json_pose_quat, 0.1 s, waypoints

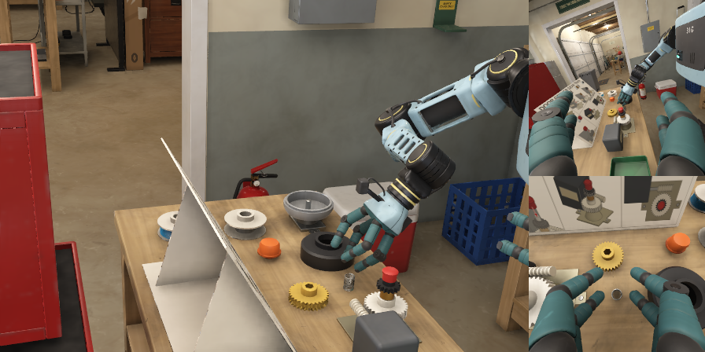R 455 -92 79, 64 3 -76, 6 -100 0, 35, tips 19 -26 131, 19 26 131, -19 26 131, -19 -26 131. L 349 307 318, 20 -98 -7, -95 -17 -27, 112, tips 19 66 131, 19 -66 131, -19 -66 131, -19 66 131. Base. Camera 876 970 718, -21 -89 -40, -98 21 5
{"right": {"position": [0.455, -0.092, 0.079], "rotation": [0.008, -0.939, -0.028, -0.343], "gripper": 0.035, "thumb": [0.019, -0.026, 0.131], "index": [0.019, 0.026, 0.131], "middle": [-0.019, 0.026, 0.131], "ring": [-0.019, -0.026, 0.131]}, "left": {"position": [0.349, 0.307, 0.318], "rotation": [0.357, 0.497, -0.535, 0.583], "gripper": 0.112, "thumb": [0.019, 0.066, 0.131], "index": [0.019, -0.066, 0.131], "middle": [-0.019, -0.066, 0.131], "ring": [-0.019, 0.066, 0.131]}, "base": [0.000, 0.000, 0.000]}

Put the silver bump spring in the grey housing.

{"right": {"position": [0.458, -0.091, 0.051], "rotation": [0.009, -0.938, -0.029, -0.344], "index": [0.019, 0.026, 0.132], "middle": [-0.019, 0.026, 0.132], "ring": [-0.019, -0.026, 0.132]}, "left": {"position": [0.348, 0.307, 0.318], "rotation": [0.356, 0.497, -0.536, 0.582]}}
